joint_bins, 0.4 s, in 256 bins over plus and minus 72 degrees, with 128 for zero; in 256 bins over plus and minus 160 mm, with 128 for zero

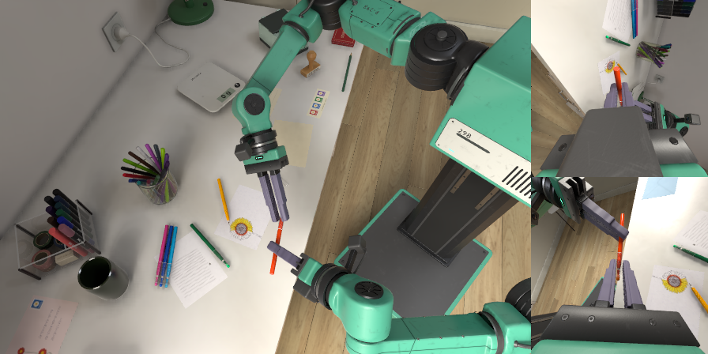R joints 77 99 -99 106 -40 50 -47, 420 -257 127, 35 67 -65, 51 -72 -46, 11. L joints 51 1 -51 59 -94 60 -131, 475 -212 121, -1 -84 -54, 33 -51 79, 7. Torso joints 661. Camera 638 -30 800, -33 -40 -86, -71 70 -5

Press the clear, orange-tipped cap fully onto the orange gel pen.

128 128 128 128 128 128 128 0 128 128 128 129 128 128 128 103 128
